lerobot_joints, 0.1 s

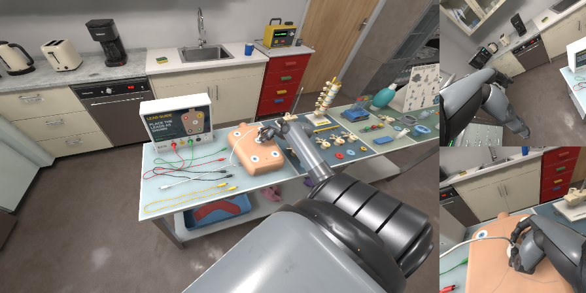R joints -16 37 27 97 63 -54 39, 472 -560 88, 43 58 -69, 67 -72 -19, 0, tips 13 34 107, 25 56 109, 6 45 63, -14 43 56. L joints 88 90 -39 108 95 -97 42, 520 296 598, 0 0 -100, -100 0 0, 96, tips 17 13 122, 29 -106 123, 6 -107 125, -18 -107 121. Torso joints 708. Base. Head -36 47. Camera 113 -45 662, 55 -40 -74, -59 -81 0
{"right_j1.pos": -15.7, "right_j2.pos": 37.0, "right_j3.pos": 27.1, "right_j4.pos": 96.6, "right_j5.pos": 62.7, "right_j6.pos": -53.8, "right_j7.pos": 39.4, "right_grip.pos": 0, "right_thumb_x.pos": 13.1, "right_thumb_y.pos": 34.2, "right_thumb_z.pos": 107.4, "right_index_x.pos": 24.7, "right_index_y.pos": 55.5, "right_index_z.pos": 109.3, "right_middle_x.pos": 5.6, "right_middle_y.pos": 45.1, "right_middle_z.pos": 63.1, "right_ring_x.pos": -13.6, "right_ring_y.pos": 43.2, "right_ring_z.pos": 56.3, "left_j1.pos": 88.0, "left_j2.pos": 89.9, "left_j3.pos": -39.5, "left_j4.pos": 108.0, "left_j5.pos": 94.8, "left_j6.pos": -97.4, "left_j7.pos": 42.1, "left_grip.pos": 100, "left_thumb_x.pos": 16.9, "left_thumb_y.pos": 12.7, "left_thumb_z.pos": 121.9, "left_index_x.pos": 29.1, "left_index_y.pos": -106.0, "left_index_z.pos": 123.5, "left_middle_x.pos": 5.6, "left_middle_y.pos": -106.9, "left_middle_z.pos": 124.6, "left_ring_x.pos": -18.0, "left_ring_y.pos": -107.0, "left_ring_z.pos": 121.0, "t1.pos": 707.7, "forward.pos": 0.0, "left.pos": 0.0, "turn_left.pos": 0.0, "pan.pos": -35.8, "tilt.pos": 47.4}

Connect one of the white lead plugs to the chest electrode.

{"right_j1.pos": -15.3, "right_j2.pos": 37.1, "right_j3.pos": 25.7, "right_j4.pos": 95.4, "right_j5.pos": 60.6, "right_j6.pos": -53.3, "right_j7.pos": 39.5, "right_grip.pos": 0, "right_thumb_x.pos": 21.0, "right_thumb_y.pos": 58.3, "right_thumb_z.pos": 92.5, "right_index_x.pos": 22.7, "right_index_y.pos": 34.2, "right_index_z.pos": 92.5, "right_middle_x.pos": 5.6, "right_middle_y.pos": 45.2, "right_middle_z.pos": 63.1, "right_ring_x.pos": -13.5, "right_ring_y.pos": 42.9, "right_ring_z.pos": 55.7, "left_j1.pos": 88.5, "left_j2.pos": 89.0, "left_j3.pos": -39.8, "left_j4.pos": 107.6, "left_j5.pos": 94.2, "left_j6.pos": -97.8, "left_j7.pos": 42.4, "left_grip.pos": 100, "left_thumb_x.pos": 16.9, "left_thumb_y.pos": 12.7, "left_thumb_z.pos": 121.9, "left_index_x.pos": 29.1, "left_index_y.pos": -106.0, "left_index_z.pos": 123.5, "left_middle_x.pos": 5.6, "left_middle_y.pos": -106.9, "left_middle_z.pos": 124.6, "left_ring_x.pos": -18.0, "left_ring_y.pos": -107.0, "left_ring_z.pos": 121.0, "t1.pos": 707.2, "forward.pos": 0.0, "left.pos": 0.0, "turn_left.pos": 0.0, "pan.pos": -35.8, "tilt.pos": 47.4}
